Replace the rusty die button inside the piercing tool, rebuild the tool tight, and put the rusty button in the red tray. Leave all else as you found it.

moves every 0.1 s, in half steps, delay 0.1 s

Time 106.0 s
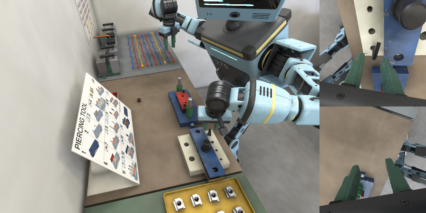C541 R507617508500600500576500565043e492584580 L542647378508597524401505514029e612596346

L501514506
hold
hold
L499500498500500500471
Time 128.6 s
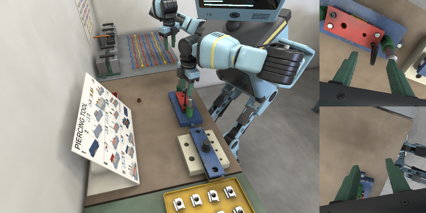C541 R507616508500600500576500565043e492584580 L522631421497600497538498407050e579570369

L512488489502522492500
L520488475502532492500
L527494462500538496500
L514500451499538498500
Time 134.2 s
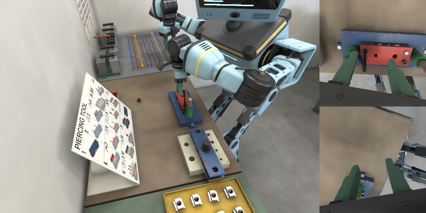C541 R507616508500600500576500565043e492584580 L514631425502600498498502600051e566590372

L495500523
L497500520
hold
hold
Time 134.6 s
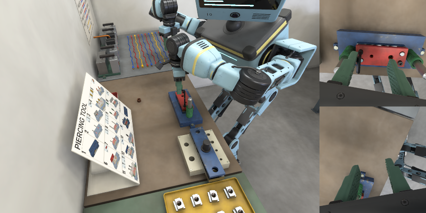C541 R507616508500600500576500565043e492584580 L513631427502600498498502600051e564590374

hold
L506500503503498501500
L516502496503492501485
L523504487503486501500
L526506486502486499475
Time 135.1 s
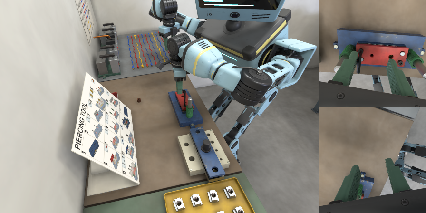C541 R507617508500600500576500565043e492584580 L515631425502600498494502600038e567590371

L525506484500488500500e524496478
L521506484500490500487
L515504485
L513504491501498497490
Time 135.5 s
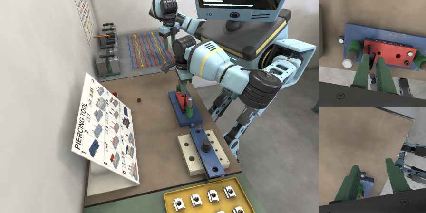C541 R507617508500600500576500565043e492584580 L519632422501600498485502599010e571590367

hold
hold
L502500499
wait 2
L500500500501500497500
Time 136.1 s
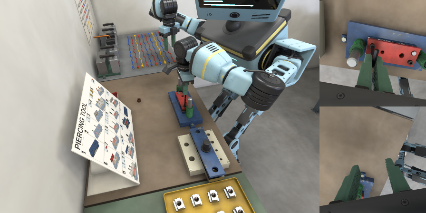C541 R507616508500600500576500565043e492584580 L520632420501600498485502599005e572590367

L499500498502500495500
hold
hold
L501492502
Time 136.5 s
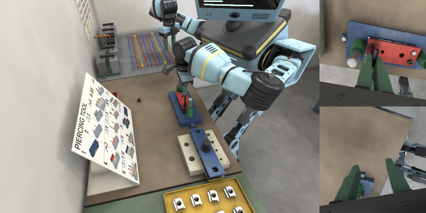C541 R507617508500600500576500565043e492584580 L519632420503600499485501599005e571590367

L501480502
L501462502499496498500
R501500497500498500489 L500452500499490498500e501462511
R499500487500486500500 L497456499496472497500e504456511
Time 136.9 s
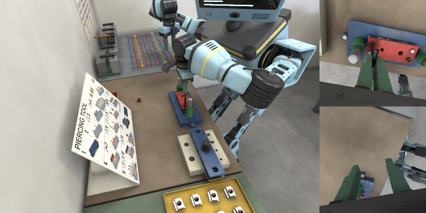C541 R507616508500600500576500565043e492584580 L519627421504600498483502599005e571585368

R501498472501472502500 L493468499494454497500e502452517
R501498456501456502500 L491478500493442495500e501448522
R501498444501442502500 L491484500492436493500e496458525
R500496438499436503500 L492488498492436493500e494472522
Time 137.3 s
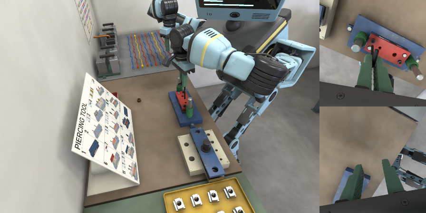C541 R507616501499600500557500582032e488581571 L518620420508600495450508586005e571575373

R502496437500436504500 L493488499492436493500
R502496437500436504500 L494486501494436494500
R500498438500436504500 L492488502494436494500
R498498439499438510500 L492488502495436491500
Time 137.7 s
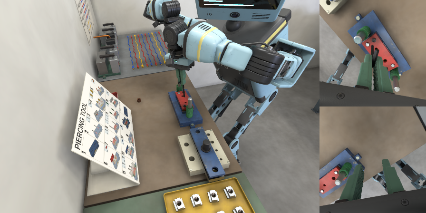C541 R507615487496600500512501599032e483579556 L517617420514599495416515552005e569572377

R498496439497438515500e490490441 L493488504497434490500e495486516
R498496439494438519500e494488448 L493488504499434489500e495486516
R498496439491442525500e497492458 L493486504499436489500e496488514
R495496441485446531500 L491488505501436490500e497490511
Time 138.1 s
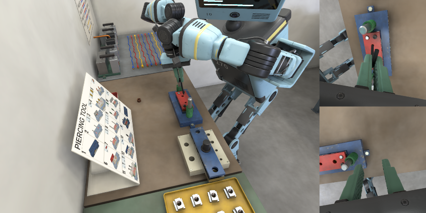C541 R507615474486599493466502594032e481577544 L515614421523597501403523506005e568569381

R493494447479452537500 L491486505501436490500
R495492446475454537500 L491486505501434490500
R497492445471454534500 L489488506504434491500
R499490444467454532500 L488486507505434493500
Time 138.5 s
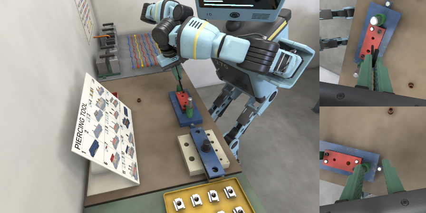C541 R506613462468590470434502575032e481578541 L513612422526596513413529460005e568568381

R500490445464454529500 L487486505507434492500
R501490444462454526500 L488486507507434492500
R504490445461454521500e494544535 L488486507508436493500
R506488444461454519500 L487484505509436495500
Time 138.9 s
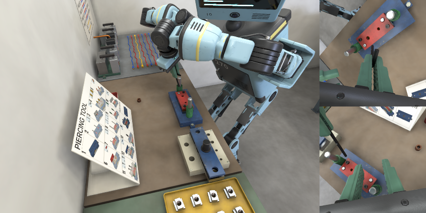C541 R506611450467570436412502547032e479587547 L510609424520594528443535425005e571567379

R506488449460456518500 L486484503509438495500
R505490459464464513500 L488488502508446493500
R504492470471472509500 L489492504506456494500
R502494483484484504500 L494496501504476498500
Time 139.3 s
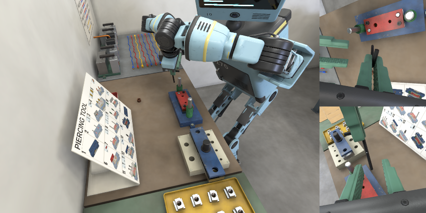C541 R507609440483546413402500519032e478598553 L508606425509591540481540411005e575565376

R502498495
hold
L501500502500500500500
hold
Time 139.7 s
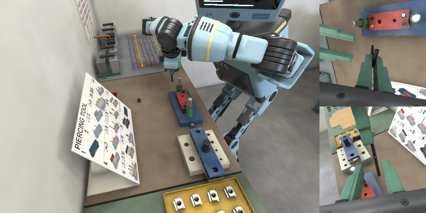C541 R508609438487542410401500514032e478599553 L507606425506591541487541410005e576565375

hold
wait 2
R499502498
hold
hold
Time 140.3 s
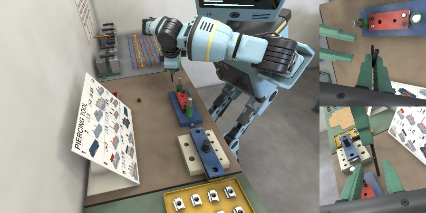C541 R507609438487542410401500514032e478600553 L507606425506591541487541410005e576565375

R499500498
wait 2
R494510481
R489520460
R489522456 L499500498
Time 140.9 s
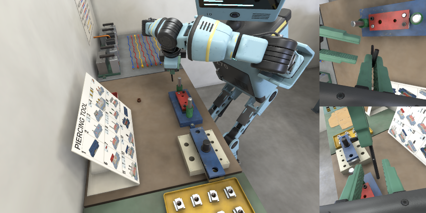C541 R506611434487542410401500514032e477601549 L507606425506591541487541410005e576565375

R493518463499502498500
R497510479
R499502494500500500500
hold
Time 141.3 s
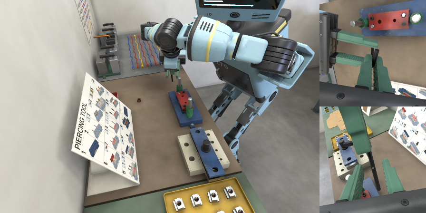C541 R505613428487542410401501515032e476603544 L507606425506591541487541410005e575565375

hold
hold
R500500500500500500467
hold
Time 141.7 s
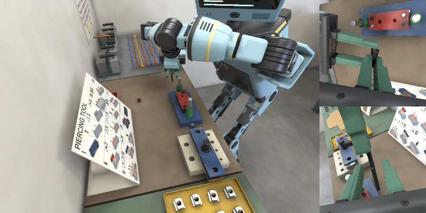C541 R505613429487542410401500515024e476603544 L507606425506591541487541410005e576565375

hold
hold
hold
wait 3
L500500500500500500528
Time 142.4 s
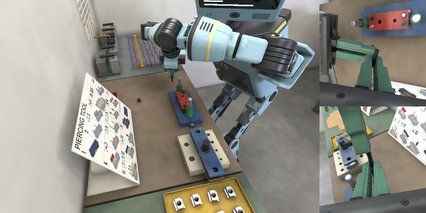C541 R505613429487542410401500515006e476603544 L507606425506591541487541410005e576565375

hold
hold
hold
L500488496
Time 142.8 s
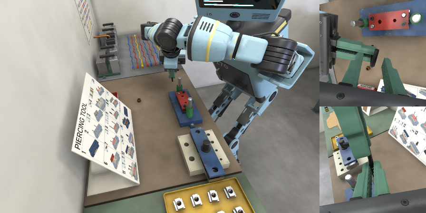C541 R505613429487542410401500515006e476603544 L507606425506591541487541410033e576565375

L499470487
L501456472498502501540
L504454457499506503540
R489504506504504498500 L511472441498514508540
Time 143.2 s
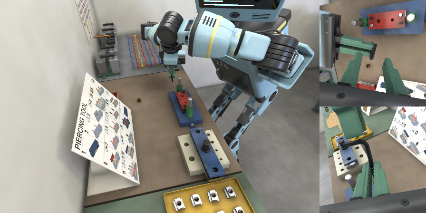C541 R505613429487542410401500515006e476603544 L507598419506591540485541410050e577563375

R472512515509512495500 L521506427496522514527
R446522530517524493500 L527532417495528516500e540520453
R422532545523534492500 L529544411494532517500
R405538555528540489500e506480531 L530548410493534520500
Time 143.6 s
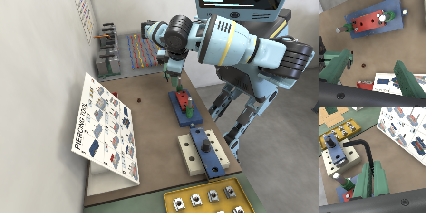C541 R494618435475553419405502531006e477601549 L513602402503593537463535414077e585567366

R399542560531544485500 L532550409494534519500
R401540561528544485500 L530546410496534518500
R401544561527544483500 L530548410497532520500
R401540561526544481500 L531546412500532521500
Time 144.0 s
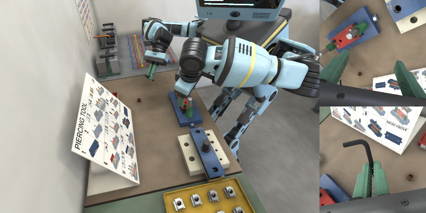C541 R473627448460572443420503560006e478599553 L520613383499594535438526426077e596576356

R406540561524542478500 L531546412501532518500
R408540562523544476500 L530546410501532518500e544536476
R407540563520544475500e500496496 L530548410502532520500e543536479
R408538562518544474500 L531546412503530519500e535538481
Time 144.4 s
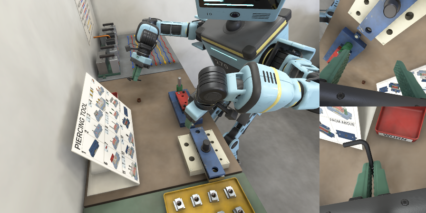C541 R453636461460587470444503583006e478600554 L526623364494592538419518444077e605585350

R410536561517544472500 L533546411505530518500e528536485
R412540560514542472500 L531548412507530517500
R413538557511542471500 L531548415509530516500
R415534556507542471500 L531546419509530516500
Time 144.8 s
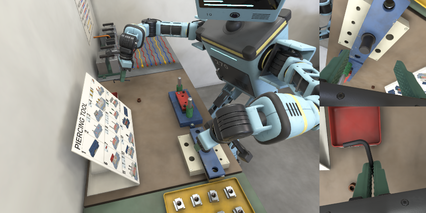C541 R431645476476597492478502598006e477600550 L534634343492588547406509467077e609593347

R421532551504540470500 L529546425508528514500
R428532547503536473500 L524544436507522512500
R437536539504532477500 L516540459504514507500
R445540533504528482500 L508536477500508504500
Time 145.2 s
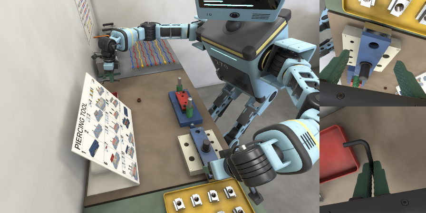C541 R418651485493600498502502600006e476603539 L539642332493585552402504481077e606599347

R459542525502520487500 L503526489
R475548516501512493500 L502514495500502500500
R487544509501506497500
R495526503
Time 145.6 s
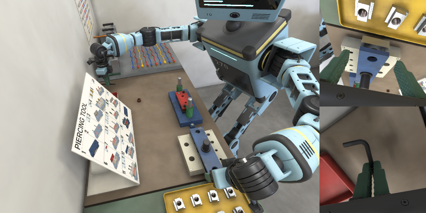C541 R412661488500600500512500599006e476607530 L539646331493585553402503483077e605601347

hold
hold
hold
R499516503
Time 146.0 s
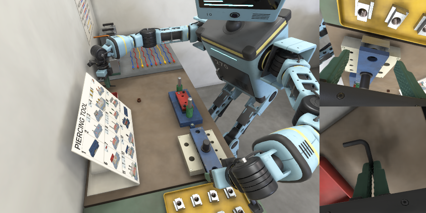C541 R411662488500600500513500599006e476607530 L539646331493585553402503483077e605601347

R501530502
R501532502
R500522500
R500512500
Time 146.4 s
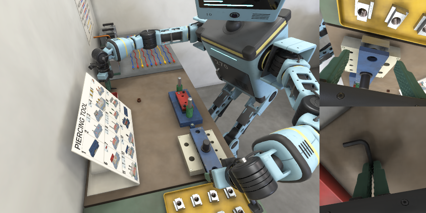C541 R412667489500600500513500599006e476610531 L539646331493585553402503483077e605601347

hold
hold
R500502500500502500521
hold
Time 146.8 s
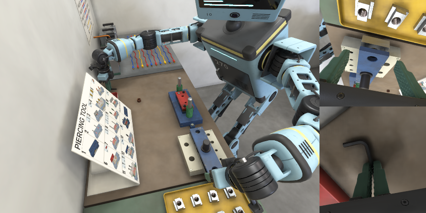C541 R412668489500600500513500599014e476610530 L539646331493585553402503483077e605601347

R499502503502500499500
R499502503
hold
hold
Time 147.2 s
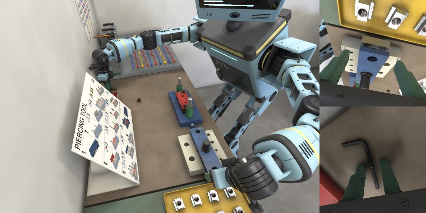C541 R412668489500600501513499599026e476610530 L539646331493585553402503483077e605601347

R498476501
R500450500500500500540
R508424493498502501540
R519416485497506499540
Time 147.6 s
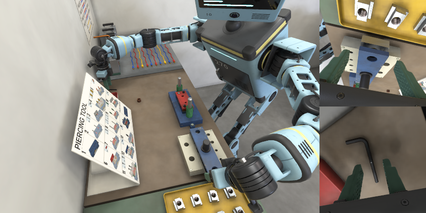C541 R412658488500600500514500599049e476606531 L539646331493585553402503483077e605601347

R541434466495512496528
R563460445493518492500
R579476431492522490500 L500500500
R583480427491524489500
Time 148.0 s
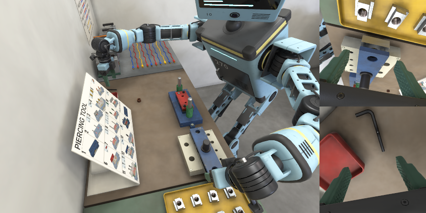C541 R427647476505600495528504596077e476602534 L539646331493585553402503483077e605601347

R586482425491526489500
R586482425490526490500e500496500
R586482425490526490500
R586482425490526490500
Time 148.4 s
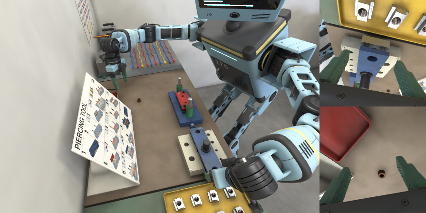C541 R443644462509599487545507589077e476602534 L539646331493585553402503483077e605601347

R586482423490526490500
R584482424490526490500
R586480423491526489500
R584482424491526489500
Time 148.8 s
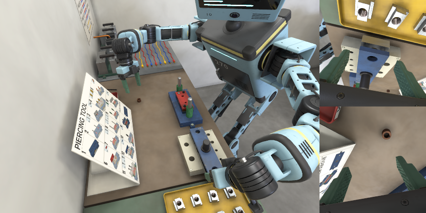C541 R461640445513597479562509578077e476602529 L539646331493585553402503483077e605601347

R584480424490524490500
R585482426490524490500
R585480426490526490500e507490459
R584480424490526490500e510484456
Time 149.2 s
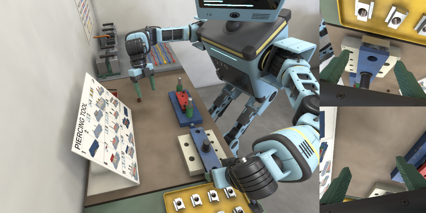C541 R480636429515594469576509565077e477601520 L539646331493585553402503483077e605601347

R584480424490526490500e512488448
R582484425491526489500
R582480425490526490500
R583480427491526491500
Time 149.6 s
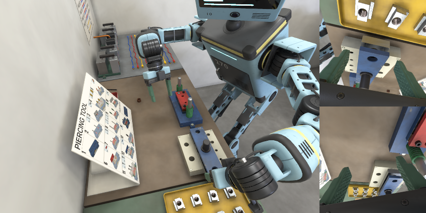C541 R498631412515591460587507548077e481599508 L539646331493585553402503483077e605601347

R585480426491524491500
R582484425490524490500
R580498426490526490500
R578516430491524491500
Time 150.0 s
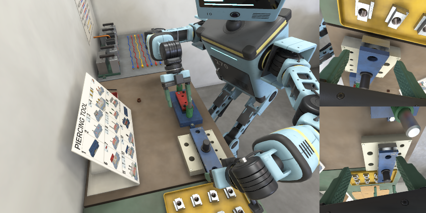C541 R515629396512587451595504530077e487597495 L539646331493585553402503483077e605600347

R566546441493520492500
R547572456494516494500
R523576476
R511562491497502499500
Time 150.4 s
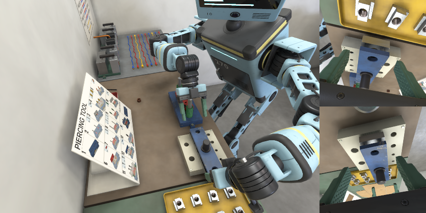C541 R526641386510584447598500519077e492603486 L539646331493585553402503483077e605601347

R502534499
hold
R500500500
hold
R500502500 L499502503
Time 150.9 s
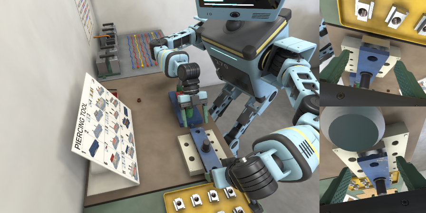C541 R527646386510584446598501519077e492606486 L539646331493585553402503483077e605600347

R501512493502502499500 L498512508
R504526482e512508484 L495526516
R506536474e516516480 L495538523
R505542472499500498500e516520480 L494544526
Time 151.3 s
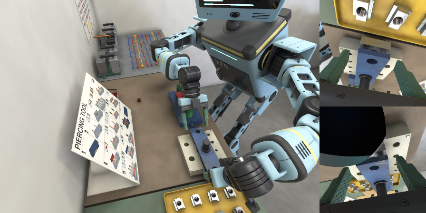C541 R527651383510584447598500518077e494608483 L539651334493585552402503483077e607603347

R505538477 L493538524
R502530483500500500500 L495530521
R503516489 L498516513
hold
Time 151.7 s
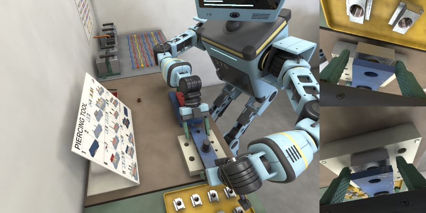C541 R528657379510584447598499518077e497611480 L538657338493585552402503483077e609605346

L500500500
R498500501500500500460 L500500500500500500460
R498500501500500500460 L500500500500500500460
R500500500500500500460 L500500500500500500460
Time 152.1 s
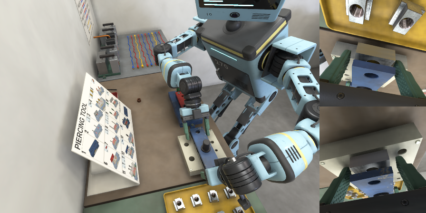C541 R528657379510584447598499518062e497611480 L538657338493585552402503483059e609605346

R500500500500500500460 L500500500500500500460
R500500500500500500490 L500500500500500500490
R500500500500500500490 L500500500500500500490
R500500500500500500490 L500500500500500500490
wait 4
R500488500 L500490500
R500476500 L500478500
R500456500 L500458500e504474503
